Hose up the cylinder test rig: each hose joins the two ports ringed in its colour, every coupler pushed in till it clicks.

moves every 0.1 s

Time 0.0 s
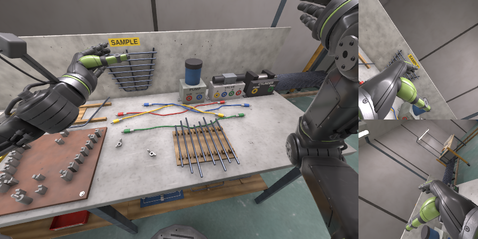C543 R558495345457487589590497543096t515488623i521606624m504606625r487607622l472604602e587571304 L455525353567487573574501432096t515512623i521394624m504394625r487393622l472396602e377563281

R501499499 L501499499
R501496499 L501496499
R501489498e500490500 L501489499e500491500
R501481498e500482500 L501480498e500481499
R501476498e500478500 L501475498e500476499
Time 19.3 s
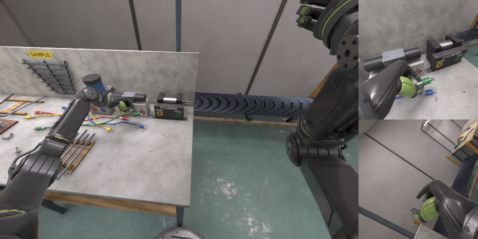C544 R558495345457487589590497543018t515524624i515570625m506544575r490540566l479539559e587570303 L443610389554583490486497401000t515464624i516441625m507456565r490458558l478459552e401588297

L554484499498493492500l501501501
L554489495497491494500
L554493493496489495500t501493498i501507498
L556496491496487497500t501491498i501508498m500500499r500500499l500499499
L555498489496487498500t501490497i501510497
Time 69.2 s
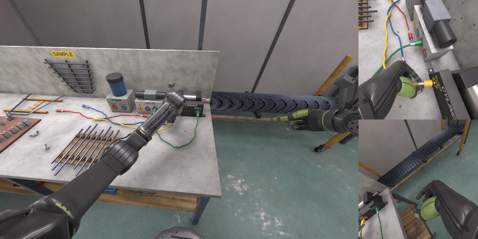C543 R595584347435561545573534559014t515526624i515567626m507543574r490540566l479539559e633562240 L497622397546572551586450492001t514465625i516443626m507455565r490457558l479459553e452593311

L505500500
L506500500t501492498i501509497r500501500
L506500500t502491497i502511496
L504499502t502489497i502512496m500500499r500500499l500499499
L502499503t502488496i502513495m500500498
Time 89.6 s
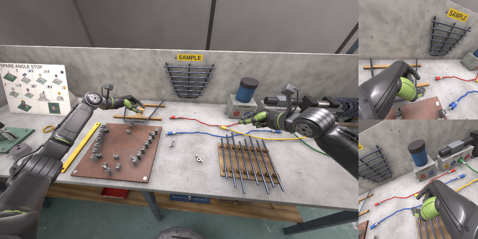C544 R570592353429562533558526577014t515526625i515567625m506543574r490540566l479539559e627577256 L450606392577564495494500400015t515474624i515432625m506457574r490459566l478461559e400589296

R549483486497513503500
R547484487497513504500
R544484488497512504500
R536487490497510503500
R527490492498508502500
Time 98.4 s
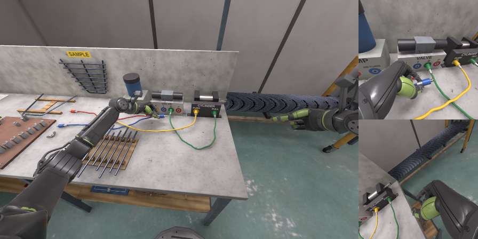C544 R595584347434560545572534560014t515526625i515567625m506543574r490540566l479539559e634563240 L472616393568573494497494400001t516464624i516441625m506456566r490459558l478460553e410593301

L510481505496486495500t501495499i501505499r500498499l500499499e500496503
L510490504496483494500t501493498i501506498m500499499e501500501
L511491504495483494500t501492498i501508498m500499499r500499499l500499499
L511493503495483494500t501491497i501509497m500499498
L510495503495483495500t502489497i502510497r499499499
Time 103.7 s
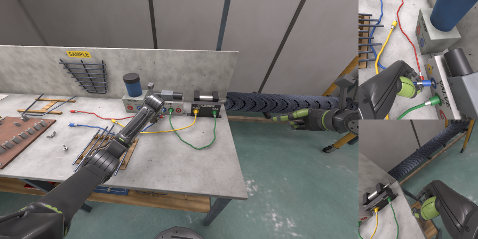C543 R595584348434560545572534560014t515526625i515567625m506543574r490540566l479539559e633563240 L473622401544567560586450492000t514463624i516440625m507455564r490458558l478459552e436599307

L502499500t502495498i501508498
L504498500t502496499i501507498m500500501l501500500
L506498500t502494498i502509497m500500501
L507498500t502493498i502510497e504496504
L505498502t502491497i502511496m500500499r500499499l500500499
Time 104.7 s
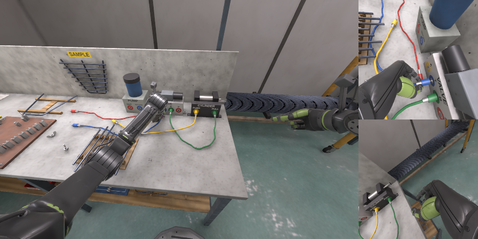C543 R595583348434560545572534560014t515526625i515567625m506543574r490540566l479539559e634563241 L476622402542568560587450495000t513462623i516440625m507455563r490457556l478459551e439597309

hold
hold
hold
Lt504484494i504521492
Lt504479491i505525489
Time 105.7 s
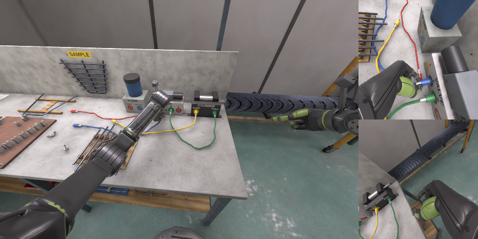C543 R595583348434560545572534560014t515526625i515567625m506543574r490540566l479539559e634563241 L477622403538571559587451502000t513460623i516440626m507455563r490457556l478459551e443594311

L507494512500498499500
L508494514
L508494515
L507496513
hold
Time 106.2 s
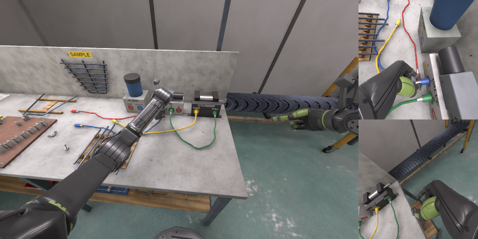C543 R595583348434560546572534560014t515526625i515567625m506543574r490540566l479539559e634563242 L478621406537572559587451505000t512458622i515437626m507455563r490457556l478459551e447591314

hold
L507496511
L507496510
L505497507
L503498504
L501500501504504499500
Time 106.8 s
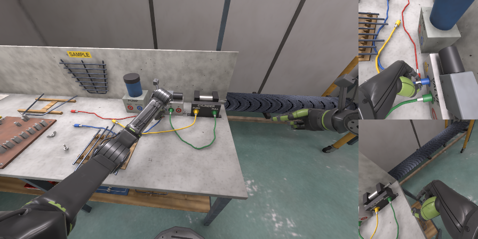C543 R595583348434560545572534560014t515526625i515567625m506543574r490540566l479539559e634563241 L477621405538571559587451504000t513457622i515437626m507455563r490457556l478459551e446592313

L500501498504506499500
L498501497505507499500
L498501497505507499500t503481491i504527489
L498501498503505499500
Lt502478490
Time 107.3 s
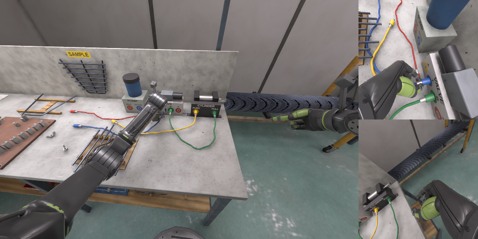C543 R595584348434560545572534560014t515526625i515567625m506543574r490540566l479539559e634563240 L476622403544567560586450493000t516460623i517440626m507455563r490457556l478459551e440597309

hold
hold
L500499498
L500499497
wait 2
Lt500482493i502519493
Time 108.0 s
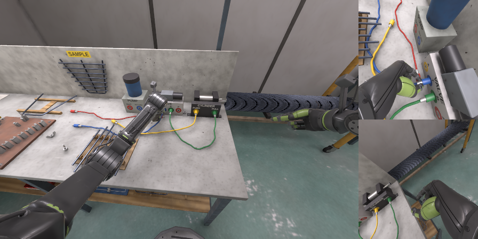C544 R595584347434560545572534560014t515526625i515567625m506543574r490540566l479539559e634563239 L476622403544567560586450493000t516460623i516440626m507455563r490457556l478459551e439597308

L499500498t500494498i501507498
Lt500501500i500499500
L499498497t500503500i500497500
L498489492t500505500i500495500
L495479488500500501500t500504500i500500499m500500502r500501502l500501501
L490478490500501505500t500507500i500497499m500501504r500501504l501502502e490494503
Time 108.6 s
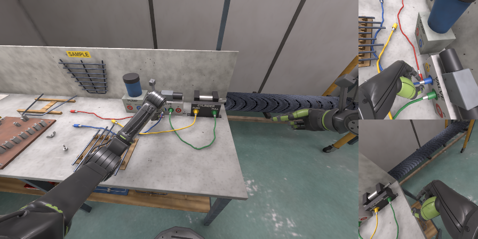C544 R595583347434560545572534560014t515526625i515567625m506543574r490540566l479539559e633563240 L475616399543567560587451492005t516466624i516436626m507455564r490458557l478459551e438597308

L485483495500501509500t499503501i499502500m500500506l501502505
L482490501500501514500m500500506r500503504l500500504
L481495506500501517500t499497500i499504500m499501508r500502507l500500506
L479499508500501518500t500498500
L478499509500502519500t501492498i501508498m500501502r500499503l501501502
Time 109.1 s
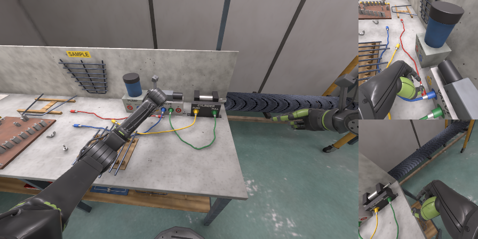C544 R595583347434560545572534560014t515526625i515567625m506543574r490540566l479539559e633563240 L464614402524577559597478490004t515466624i515438625m506456574r490460566l478461559e435592311

L480501508500502519500t500496500i501505500m500500501r500499501l501500501
L482503509500502517500
L483510511500501512500t500502500
L483516514500500506500t501493498i501507498m500500499r500500499l500500499
L487524513500500502500t500501500i500501500m500501500r500500501l500500501
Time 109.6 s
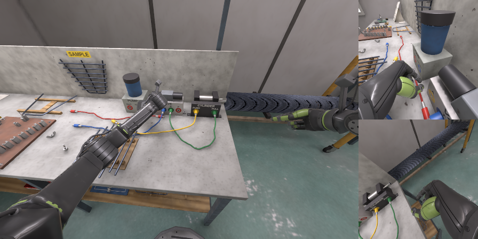C544 R595583347434560545572534560014t515526625i515567625m506543574r490540566l479539559e633563240 L455619408507581558599500488000t516461623i517446625m506456574r490460566l479461559e436590313

L491529510t500492498i501508497m500500499r500500499l500500499
L496527505t501486495i502515494m500500497r500500497l500500497e507502500
L498521502t502480492i504520491m500500497r500500497l501500497e505500500
L498510500t502485494i503514494m500500497r500500497l501499497e504501500
L499503498t499505502i499494502m500500502r500500502l500500502e502501499
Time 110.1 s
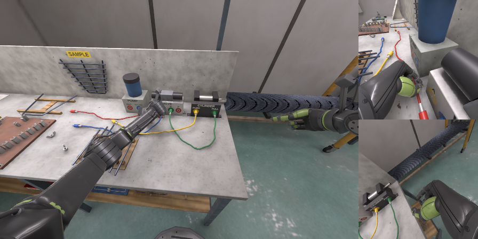C544 R595583347434560545572534560014t515526625i515567625m506543574r490540566l479539559e633563240 L453631411507581558599500488000t515458623i518449624m506457571r490460563l479460556e438591312

L500499493t500505501i499494502m500500503r500500502l500500502
L500498489i498494502
L500499487i499498500r500500502l500500502
L500499487
L500499487r500500501
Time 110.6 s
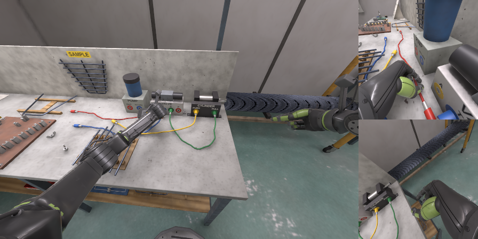C544 R595584347434560545572534560014t515526625i515567625m506543574r490540566l479539559e633563240 L454631405507581558599500488000t515463624i516444625m506457574r490460566l478460559e435594310

L499499486
L499499487t500499500i500501500
L499500487
L499499487
L499498488t499501501i499499500
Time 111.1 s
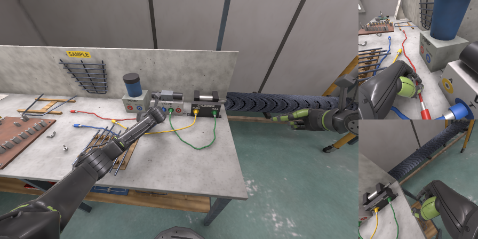C544 R595584347434560545572534560014t515526625i515567625m506543574r490540566l479539559e633563240 L454630399507581558599500488000t515462624i516444625m506457574r490460566l478460560e431597307

L499491495
L500482502t500507500i499493500
L502477502500501500500t500510500i499489500
L503479500500503500500
L501487499501509499500t500506500e486496499
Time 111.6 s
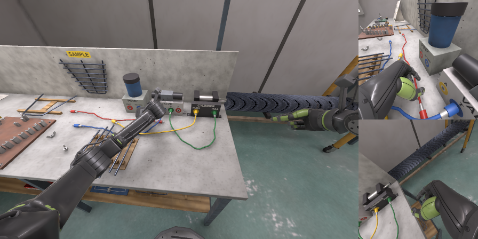C544 R595584347434560545572534560014t515526625i515567625m506543574r490540566l479539559e633563240 L455622399509581558599500485012t515472624i515434625m506457574r490460566l478460560e429596308

L499495499501515499500e477499494
L499500499501518499500e475501491
L500500499502518498500
L500500500502518498500
L500500500501518498500
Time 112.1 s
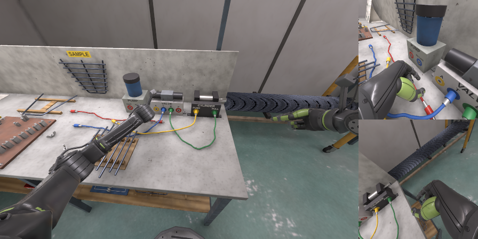C543 R595583347434560545572534560014t515526625i515567625m506543574r490540566l479539559e634563240 L456621399529579554589499454014t515473624i515433625m506457574r490460566l478460560e417595303

L501501500501518499500
L500502500501518499500
L500502500501518498500
L500501500502518498500
L501501500502518498500e484492494
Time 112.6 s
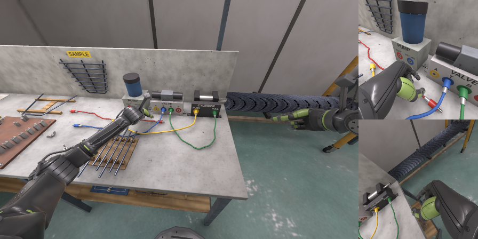C543 R595583348434560545572534560014t515526625i515567625m506543574r490540566l479539559e634563240 L458623399547577543568499427014t515473624i515433625m506457574r490460566l478460560e408594298

L501502500501518499500
L500501501501518499500
L501502500501518498500
L501501500501517498500
L500500500502515499500
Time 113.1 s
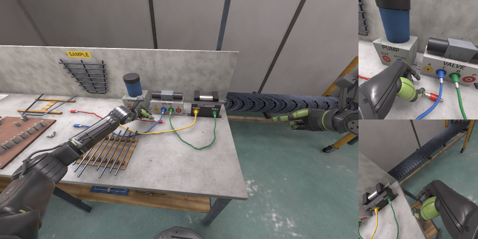C543 R595584348434560545572534560014t515526625i515567625m506543574r490540566l479539559e634563240 L460624399561575527541499409014t515473624i515433625m506457574r490460566l478460560e402590297

L500499500502510499500
hold
L500499499500500500500
L500499499
hold
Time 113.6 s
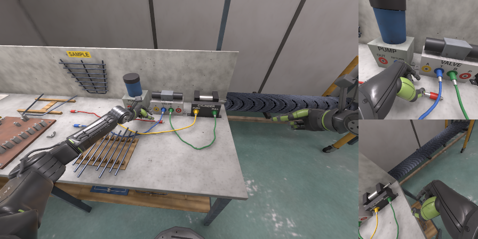C543 R595584348434560545572534560014t515526625i515567625m506543574r490540566l479539559e634563240 L460624399562574524536500407014t515473624i515433625m506457574r490460566l478460560e401588297

hold
L502502498499507500500
L505504497498514500500
L505503497499517500500
L506503497499518500500
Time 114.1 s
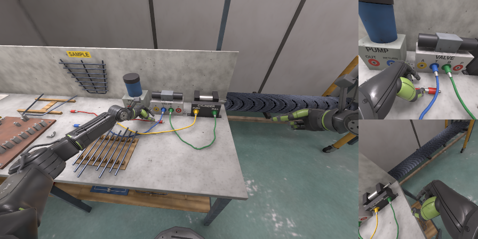C544 R595584348434560545572534560014t515526625i515567625m506543574r490540566l479539559e634563240 L462626398566575510517498402014t515473624i515433625m506457574r490460566l478460560e401586299

L507504497499518500500
L508504496499518500500
L507504496499517499500
L506505497499515499500t500495500i500504500
L506508497499510500500
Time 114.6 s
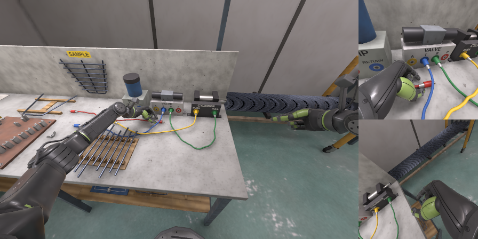C544 R595584347434560545572534560014t515526625i515567625m506543574r490540566l479539559e634563240 L466629396566574489488496401011t515472624i515434625m506457574r490460566l478460560e408587304

L505510497t500495500i500505500
L503507498t500496500i500505500
Lt500496500i500504500
L501504497t500496500i500505500
Lt500496500i501505500
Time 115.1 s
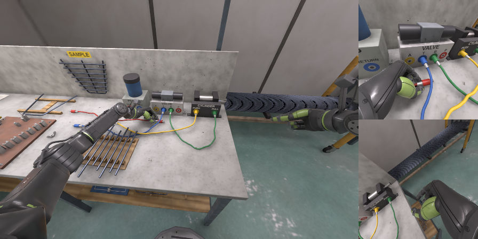C543 R595584348434560545572534560014t515526625i515567625m506543574r490540566l479539559e634563240 L467631396566574488486497401002t515466624i516440626m506457574r490460566l478460560e411588305

Lt500498500i501505500
Lt500496499i500504499
Lt501492497i501508497m500500498r500500498l501500498
Lt501487495i502512495m500500497r500500497
Lm500500497l501500497
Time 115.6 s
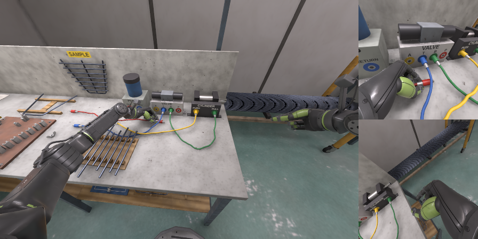C543 R595584348434560545572534560014t515526625i515567625m506543574r490540566l479539559e634563240 L467631396566574488486497401000t515464624i517442625m506456572r490460564l479460558e411588305

Lt501487496i502513495m500500497r500500497
L499502497m500500497r500500497l500500498
L492495498m500500497r500500497l500500498
L483485500500500500500e490490499
L476471504500499497500t501489497i501511497m500500497r500500497l500499498
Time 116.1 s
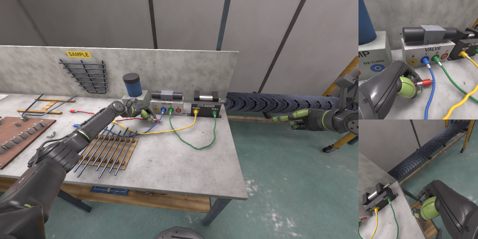C544 R595584347434560545572534560014t515526625i515567625m506543574r490540566l479539559e634563240 L463627396566574488486496401000t515464624i517442625m506456568r490460561l479460555e408586304

L476462506499498494500t501493498i500507498m500500497l500499498
L487454508498497490500t501495498i500506498m500500497r500499498l500499498
L502450508498497488500t501495499m500499499
L518453506498497488500r499498500
L531459504498497487500t501493498
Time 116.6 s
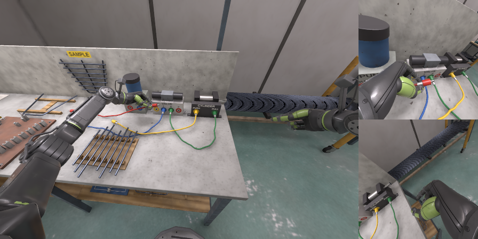C544 R595584347434560545572534560014t515526625i515567625m506543574r490540566l479539559e634563240 L464603400580559489490495401001t515465625i516442625m506455565r490459558l478459553e406580306

L542468501498497487500t502491498i501507498r500499499e509498507
L547476499498496488500t502490497i502508497m500500499r500499499
L551484498498494492500t502489497i502510497m500500498r500499498l500499499
L551491497498491495500t502489496i502512496
L549497495498488498500t502487496i502513496l500499499
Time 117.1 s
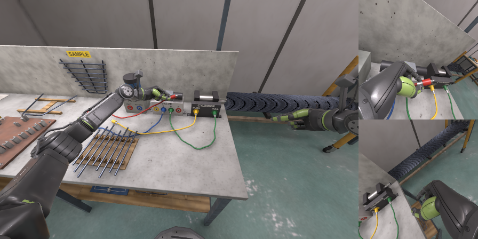C544 R595584347434560545572534560014t515526625i515567625m506543574r490540566l479539559e634563240 L490593400589546497501492400000t515464624i516442626m506455564r490457557l478458552e411580309

L547502494497486501500
L544505493497485502500t501492497i501509497r500499499l500500499
L541507492497484502500t501495499i500506498l501500500
L535509491496483502500m500500501r500500501l501501501
L523509491496482502500t502494498m500500502
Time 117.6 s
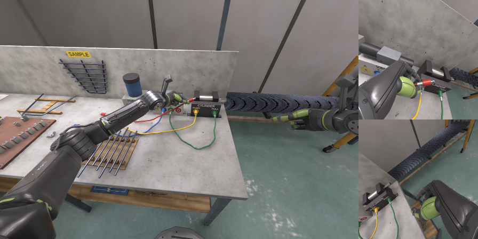C544 R595584347434560545572534560014t515526625i515567625m506543574r490540566l479539559e633563240 L512598397585550518529486405001t515465625i516442626m506455564r490457557l479458552e421581313

L512509491496481502500r500501502
L504508491495481503500l500500501e517509501
L499506491494482503500t502493498i501507497
L496506491494482503500i501507498
L493508490494482502500t502492498i501508497
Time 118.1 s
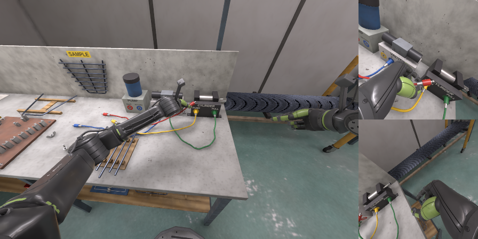C544 R595583347434560545572534560014t515526625i515567625m506543574r490540566l479539559e633563240 L513603393572557540559479422001t515464624i516442626m506455565r490458558l478459553e430586313

L491508490494482502500t502491497i501509497m500500499r500500499l500500499
L489508490494482503500t502490497i501511496m500500498r500499498
L489508491494482503500t502489497i501512496
L489508492494482503500t502488496i502513495l500500499e517500502
L490508493494482503500t503488496e518497503
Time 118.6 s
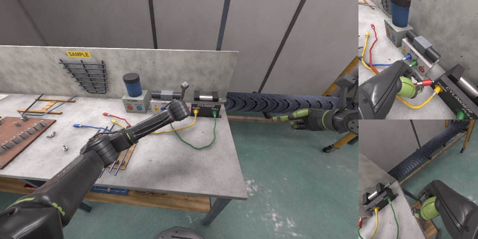C544 R595584347434560545572534560014t515526625i515567625m506543574r490540566l479539559e633563240 L507608389553566554582475449000t515464624i516442625m507455563r490457557l478459552e437589313

L490507495494482503500t503489497i502512496m500500499
L491507496494482503500t502493498i501508498r500500499l500499499
L489510499494482502500t502495499i501505499m500500501r499500500l501500500
L482518503495482501500i501506498r500501501l501500501
L478524507496484501500m500500502r500501502l501501502
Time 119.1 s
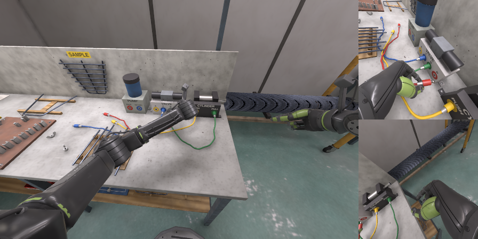C543 R594584347434560545572534560014t515526625i515567625m506543574r490540566l479539559e633563240 L499616390531573560595475481001t515465624i516442626m507455564r490458557l478459552e446589314

L480523510497487500500
L487515511498491499500t502493498m500500502
L494506506t502492498i501508498m500500501
L498500501t502494498i501506498
hold
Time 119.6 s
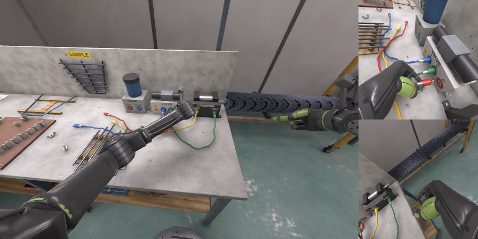C544 R594584347434560545572534560014t515526625i515567625m506543574r490540566l479539559e633563240 L495622394525575561596474492001t516464624i516442626m507455566r490458558l479459553e450590313

Lt501495498
hold
hold
L505499503
L510498506
